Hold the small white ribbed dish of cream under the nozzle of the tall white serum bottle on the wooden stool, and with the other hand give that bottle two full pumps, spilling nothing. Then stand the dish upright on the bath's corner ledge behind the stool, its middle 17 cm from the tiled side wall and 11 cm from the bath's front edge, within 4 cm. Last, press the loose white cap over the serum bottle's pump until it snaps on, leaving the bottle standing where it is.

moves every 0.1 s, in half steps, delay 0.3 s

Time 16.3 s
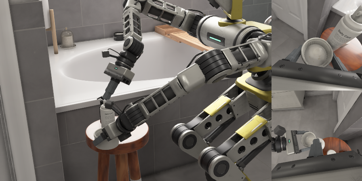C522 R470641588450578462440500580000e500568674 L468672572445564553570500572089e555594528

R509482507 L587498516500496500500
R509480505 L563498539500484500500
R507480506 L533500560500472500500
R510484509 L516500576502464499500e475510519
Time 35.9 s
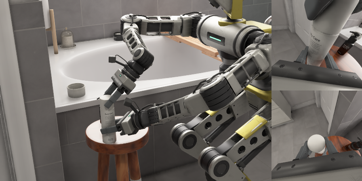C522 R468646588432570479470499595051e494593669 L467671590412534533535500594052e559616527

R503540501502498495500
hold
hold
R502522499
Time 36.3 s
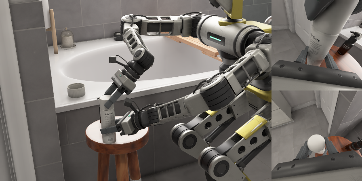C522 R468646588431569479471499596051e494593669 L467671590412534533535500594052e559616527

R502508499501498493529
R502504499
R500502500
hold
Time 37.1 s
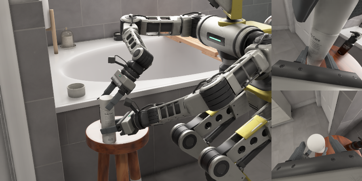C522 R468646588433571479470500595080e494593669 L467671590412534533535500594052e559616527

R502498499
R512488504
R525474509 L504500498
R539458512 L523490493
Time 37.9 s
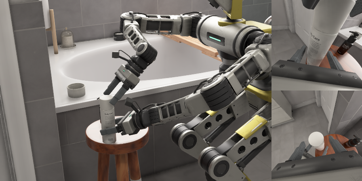C522 R474640589433571479469500595080e495590670 L469670589412534533535500594073e560615525

R527472508500500500500 L549476482
R515486505 L525488492
hold
hold
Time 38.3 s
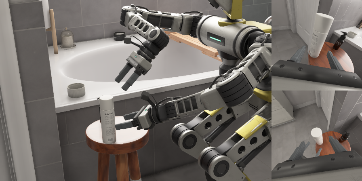C522 R484629593433571479469500595080e495583672 L484663584412534533535500594073e570607516

hold
L500500500
hold
hold
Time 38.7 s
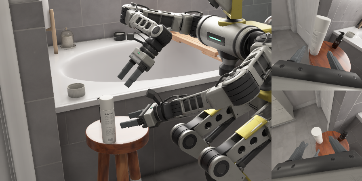C522 R486627594433571478469500595080e496582672 L487661583412534533535500594073e573606514

hold
hold
hold
hold
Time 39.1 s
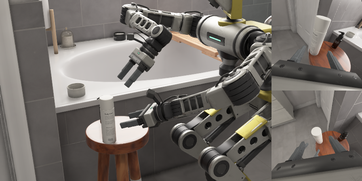C522 R486627594433571478469500595080e496582672 L487661583412534533535500594073e573606514

hold
hold
hold
hold
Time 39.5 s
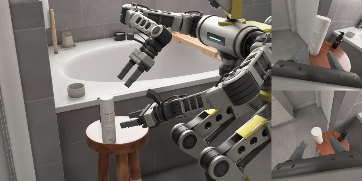C522 R486627594433571478469500595080e496582672 L487661583412534533535500594073e573606514

hold
hold
hold
hold
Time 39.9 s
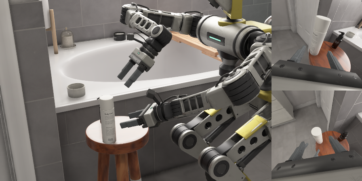C522 R486627594433571478469500595080e496582672 L487661583412534533535500594073e573606514

done
